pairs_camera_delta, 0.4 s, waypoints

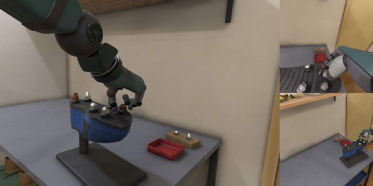R -43 34 513, -23 70 67, 94 -2 34, 14, tips 15 26 124, 15 68 125, 6 44 74. Base. Camera 328, 4 -98 -17

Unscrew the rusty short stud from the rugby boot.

position x=+0 y=+1 z=+0 rotation rx=-0.3 ry=+0.4 rz=-0.7 grip=-8 thumb thumb_x=+0 thumb_y=+4 thumb_z=+0 index index_x=+0 index_y=-9 index_z=+0 middle middle_x=+0 middle_y=+0 middle_z=-1
